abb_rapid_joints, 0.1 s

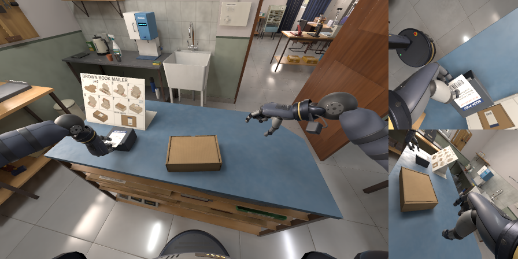R joints 39 70 -28 115 95 -58 -17, 501 -252 223, 17 20 -97, 62 74 26, 50, tips 15 2 124, 15 90 125, 6 44 74, -10 40 66, -21 39 60. L joints 81 76 -94 106 78 -66 -154, 522 413 89, 77 -8 -64, 63 -7 77, 7, tips 15 -30 124, 15 -62 126, 6 -44 75, -10 -41 66, -22 -39 60. Torso joints 726. Base. Head 0 46. Camera 131 0 589, 70 0 -72, 0 -100 0
T_ROB_R: MoveAbsJ [39.4,69.8,-28.4,115.1,94.8,-57.6,-17.3], vmax, fine, tool0;
T_ROB_R: g_MoveTo 49.6;
T_ROB_R: Set_thumb [15.1,2.4,124.0];
T_ROB_R: Set_index [14.7,90.3,125.2];
T_ROB_R: Set_middle [6.1,43.6,74.2];
T_ROB_R: Set_ring [-9.8,39.9,65.8];
T_ROB_R: Set_little [-21.4,39.2,59.5];
T_ROB_L: MoveAbsJ [80.8,76.5,-94.0,105.7,78.5,-66.0,-154.4], vmax, fine, tool0;
T_ROB_L: g_MoveTo 7.4;
T_ROB_L: Set_thumb [15.1,-30.4,124.2];
T_ROB_L: Set_index [15.3,-62.0,125.6];
T_ROB_L: Set_middle [6.5,-43.6,74.6];
T_ROB_L: Set_ring [-9.8,-40.5,65.9];
T_ROB_L: Set_little [-21.6,-39.5,59.9];
Set_torso [725.9];
Set_base [0.0,0.0,0.0];
Set_head [0.0,45.8];

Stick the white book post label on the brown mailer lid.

T_ROB_R: g_MoveTo 49.4;
T_ROB_R: Set_thumb [15.1,2.6,124.0];
T_ROB_R: Set_index [14.6,90.2,125.2];
T_ROB_R: Set_ring [-9.9,39.9,65.8];
T_ROB_R: Set_little [-20.5,39.1,59.7];
T_ROB_L: MoveAbsJ [80.9,76.6,-93.8,106.0,78.6,-66.3,-154.3], vmax, fine, tool0;
T_ROB_L: g_MoveTo 1.2;
T_ROB_L: Set_thumb [15.1,-34.4,124.3];
T_ROB_L: Set_index [16.3,-56.0,125.6];
T_ROB_L: Set_middle [5.9,-43.7,74.4];
T_ROB_L: Set_ring [-10.5,-40.6,65.9];
T_ROB_L: Set_little [-21.4,-39.5,60.0];
